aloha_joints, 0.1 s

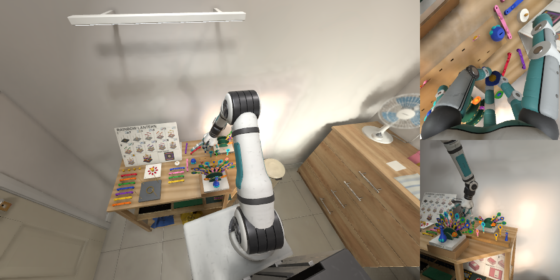R joints 11 46 97 35 40 -28, 635 -13 140, 11 35 -93, 98 -18 4, 2, tips 0 -8 146, 101 -33 139, 7 7 148, -6 7 149, -101 -32 139. Torso joints 773. Base. Camera 18 160 938, 63 -22 -74, -32 -95 0
[0.185, 0.809, 1.691, 0.611, 0.692, -0.494, 0.01, 0.000, -0.008, 0.146, 0.101, -0.033, 0.139, 0.007, 0.007, 0.148, -0.006, 0.007, 0.149, -0.101, -0.032, 0.139, 0.773, 0.000, 0.000, 0.000]

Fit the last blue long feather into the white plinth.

[0.122, 0.790, 1.591, 0.339, 0.737, -0.199, 0.00, 0.000, -0.004, 0.144, 0.099, -0.032, 0.140, 0.002, 0.003, 0.145, -0.001, 0.001, 0.145, -0.098, -0.032, 0.140, 0.773, 0.000, 0.000, 0.000]
